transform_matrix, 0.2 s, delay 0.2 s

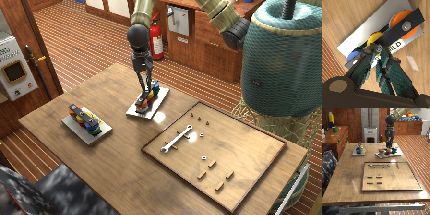R 608 -282 946, 0 0 -100, 89 -45 0, 12. Camera 1128 587 1653, -43 -63 -64, -78 62 -9
matrix: 0.447 0.894 0.000 0.608 0.894 -0.447 -0.001 -0.282 -0.001 0.000 -1.000 0.946; gripper: 0.012

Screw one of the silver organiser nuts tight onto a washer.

matrix: 0.409 0.913 0.005 0.608 0.913 -0.408 -0.005 -0.284 -0.002 0.007 -1.000 0.945; gripper: 0.022
